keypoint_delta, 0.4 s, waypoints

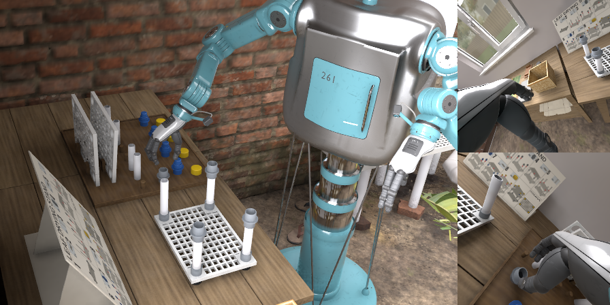R -126 935 1444, 1 100 0, -89 1 -45, 46, tips 15 16 125, 21 77 125, 4 77 125. L 430 727 1037, 0 100 0, 58 0 81, 96, tips 15 12 123, 21 -106 124, 4 -106 125. Base. Camera 1037, 4 53 85, 100 -7 0

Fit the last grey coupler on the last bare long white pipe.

R494528507503500502493499501t500499500 L500500500 B500500500
